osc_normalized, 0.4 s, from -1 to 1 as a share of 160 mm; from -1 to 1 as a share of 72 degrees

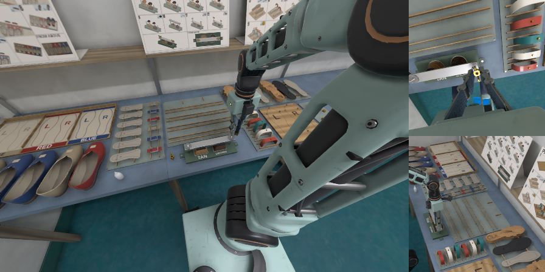R 351 -115 112, 0 -1 -100, 8 -100 1, 17. Base. Camera -5 116 552, 62 -16 -77, -25 -97 0

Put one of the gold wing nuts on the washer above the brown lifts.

[0.018, 0.043, -0.036, 0.001, 0.003, 0.007, 0.89, 0.000, 0.000, 0.000]
